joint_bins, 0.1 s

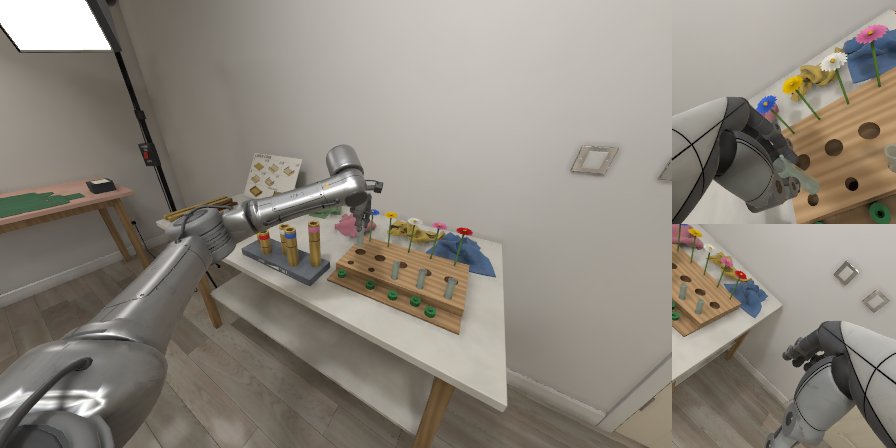R joints 14 106 31 111 -76 91 -148, 413 -382 371, 0 0 -100, 100 0 0, 104, tips 9 -10 133, 25 112 135, 7 113 135, -11 113 131. L joints 75 51 -52 99 58 -85 57, 751 181 202, 0 -1 -100, -100 5 0, 13, tips 16 -34 134, 26 -63 135, 7 -64 135, -11 -47 60. Torso joints 614. Base. Head 21 27. Camera 140 31 522, 83 32 -45, 36 -93 0

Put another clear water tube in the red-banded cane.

128 128 128 128 128 128 128 255 128 128 128 128 128 128 128 128 128 128 128 128 130 134 132 127 132 125 126 1 128 128 128 128 128 128 128 128 128 128 128 128 128 128 128 128 128 128
